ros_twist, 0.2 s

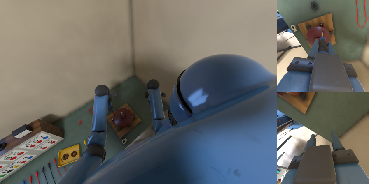R 351 -380 200, 0 0 -100, 75 -66 0, 52. L 480 -95 242, 0 0 -100, 91 -42 1, 30. Base. Camera 86 -45 951, 44 -35 -83, -62 -78 0

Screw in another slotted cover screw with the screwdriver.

right_twist: {linear: {x: 0.000, y: 0.000, z: 0.000}, angular: {x: 0.00, y: 0.00, z: 0.00}}
right_gripper: {position: 0.052}
left_twist: {linear: {x: -0.005, y: 0.058, z: -0.002}, angular: {x: 0.00, y: 0.00, z: 2.05}}
left_gripper: {position: 0.020}
cmd_vel: {linear: {x: 0.000, y: 0.000}, angular: {z: 0.00}}
